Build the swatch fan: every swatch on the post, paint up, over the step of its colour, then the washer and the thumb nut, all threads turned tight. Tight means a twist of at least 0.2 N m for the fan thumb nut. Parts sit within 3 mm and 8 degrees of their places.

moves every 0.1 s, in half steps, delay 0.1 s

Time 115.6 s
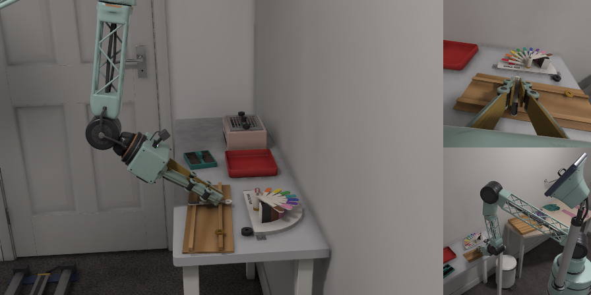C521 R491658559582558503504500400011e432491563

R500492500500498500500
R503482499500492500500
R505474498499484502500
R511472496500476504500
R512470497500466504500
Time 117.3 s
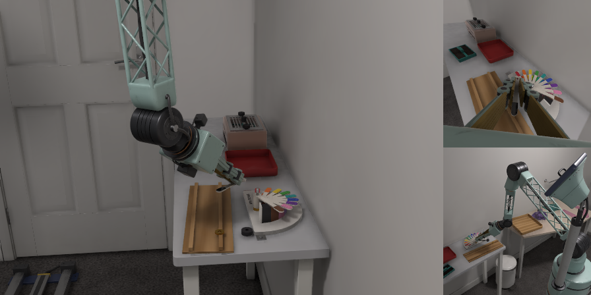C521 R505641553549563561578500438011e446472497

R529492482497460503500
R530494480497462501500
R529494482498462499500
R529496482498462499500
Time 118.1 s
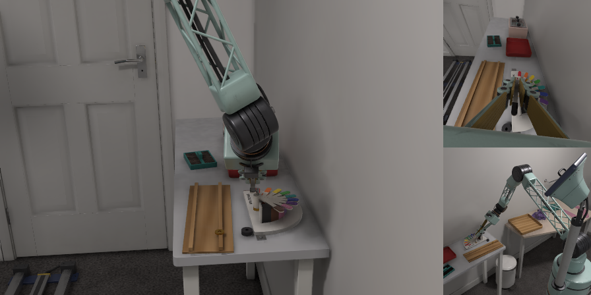C521 R519638546503566575600500496011e453482481

R519508486496468498500
R515510491498478499500
R509510493500486500500
R503504497501494498500
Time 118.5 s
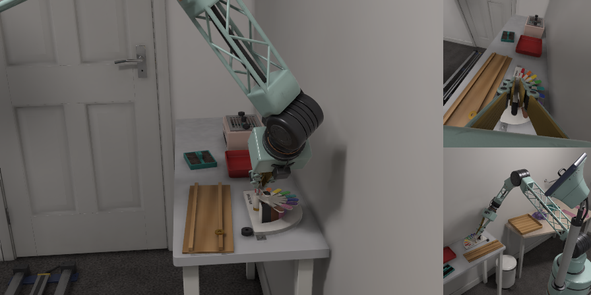C521 R523639542486568572598500518011e458493481

hold
hold
hold
hold
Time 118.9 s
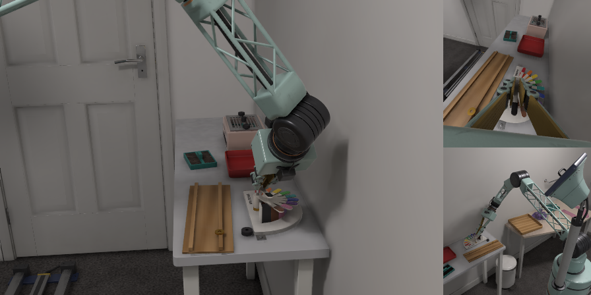C521 R523640542483568571597500523011e459494481

hold
hold
R499506502498500499500
R499510502
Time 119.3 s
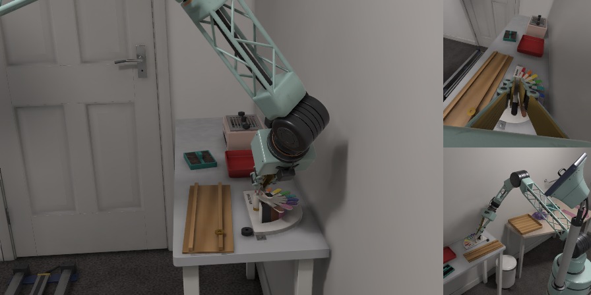C521 R523641542484568571597500522011e459494481

R499512502
R500512500
R499512502
R498514504
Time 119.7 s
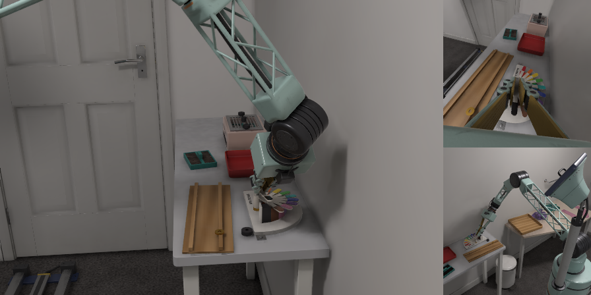C521 R523643542484569571597500522011e459495481

R498516504
R499516502
hold
hold
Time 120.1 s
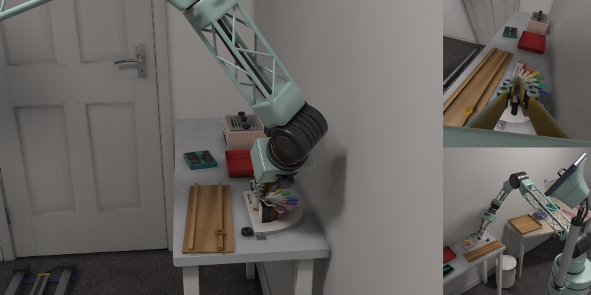C521 R523646542484569571597500522011e460497481

R498500504
hold
R499502502502500501500
R501506498515500504500
R501510494527500507500
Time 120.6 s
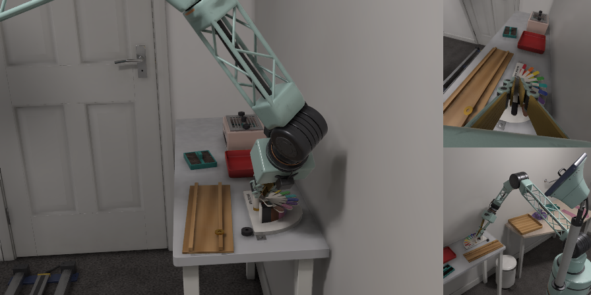C521 R523646542484568571597500522011e460498481

R501512494522500505500
R501502498510502502506
hold
hold
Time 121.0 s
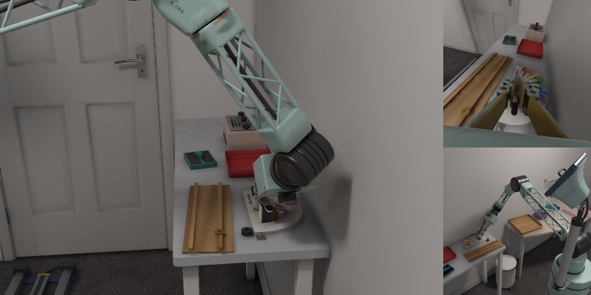C521 R524648541482559579598500522013e464507476

hold
hold
hold
R494492493501504498513
R489484484501510498500
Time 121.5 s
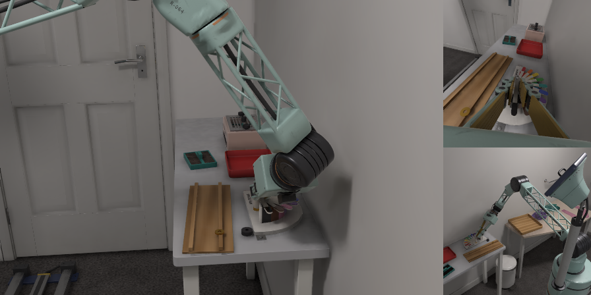C521 R524648541482558579598500522017e464507476

R475476467500520500500
R461480455500528500500
R444488443500534500500
R433500438499538502500
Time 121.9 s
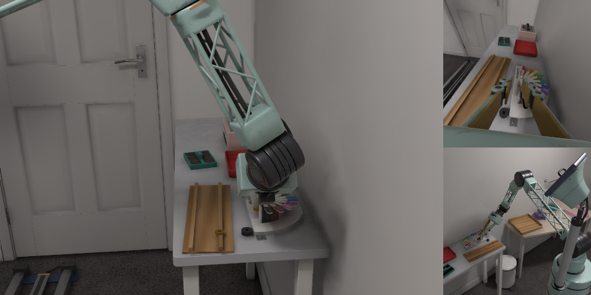C521 R517643533498558582600499504030e459496470

R428516441499538502500
R428526445499534502500
R435536453498532504500
R446540464498528504500
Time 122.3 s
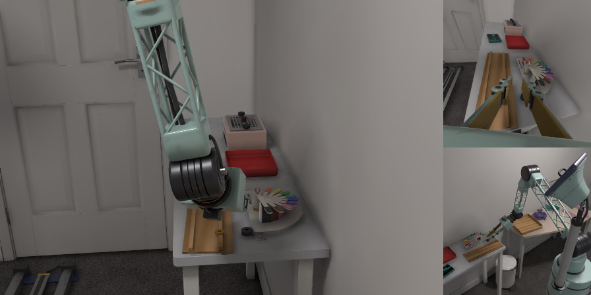C521 R502647521522557579597499474030e453485459

R462536477498520504500
R479528489498512504500
R491514496
hold
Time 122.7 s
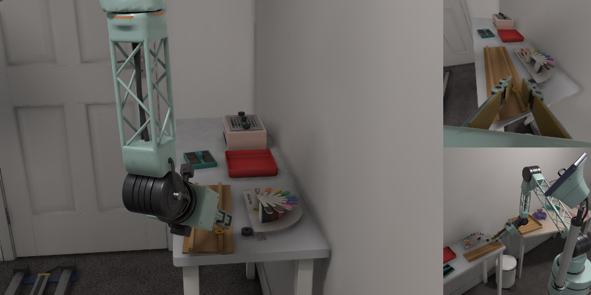C521 R495653516533558575592500460030e454487455

hold
hold
hold
hold
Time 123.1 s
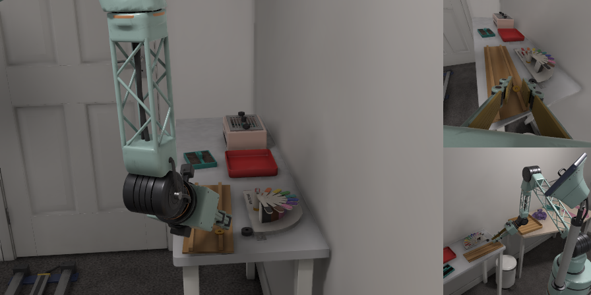C521 R494654516532559575592500461030e454487455

hold
R503508503
R504516506
R503516508
R502510505
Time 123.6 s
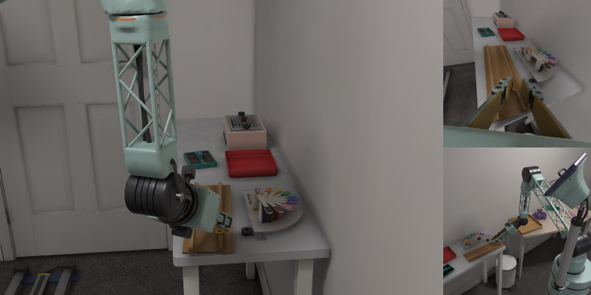C521 R495656517532559575592500461030e455489456

R501506503
hold
hold
R498500499500502500486
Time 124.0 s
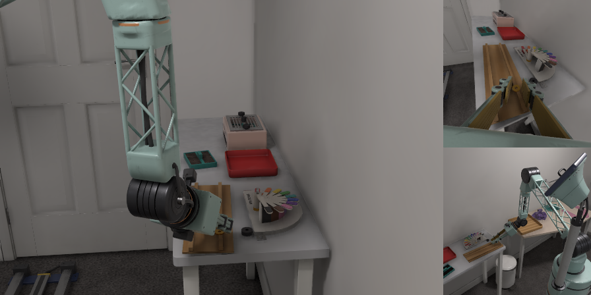C521 R495657517532559575592500461030e455490456

R500502500
hold
hold
hold
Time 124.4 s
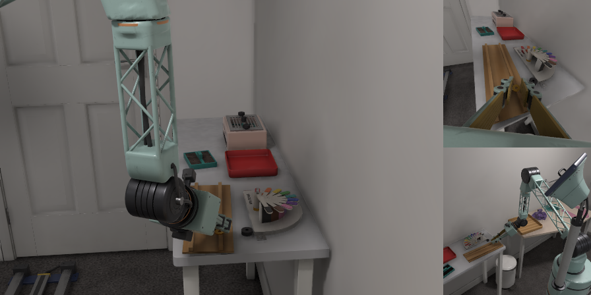C521 R495657517532558574592500460022e455490456

R500500500500500500493
R500500500500500500504
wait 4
R503488503
R507474509
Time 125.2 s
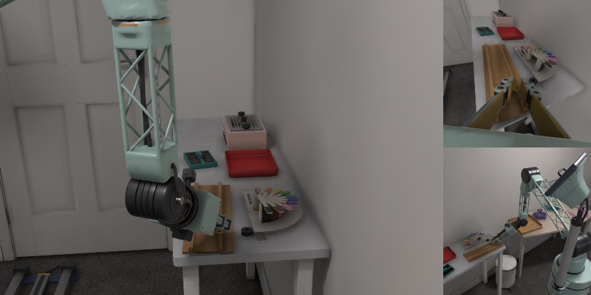C521 R495657517532558574592500460021e455490456

R517458521503500499500
R529448534505500498500
R542446553508498497500
R554452567509498495500
